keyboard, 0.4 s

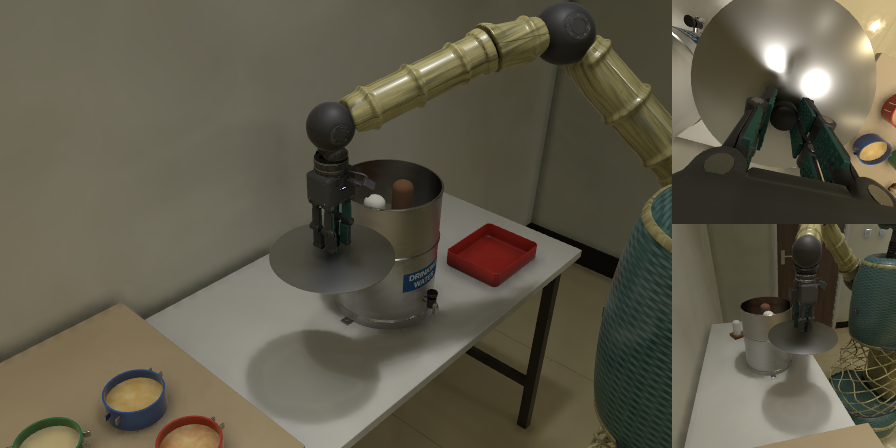R -3 750 1176, 1 100 1, -65 1 -76, 29. Camera 1093, 0 52 85, 100 -1 0

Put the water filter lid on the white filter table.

> a6 f91 s13 x28
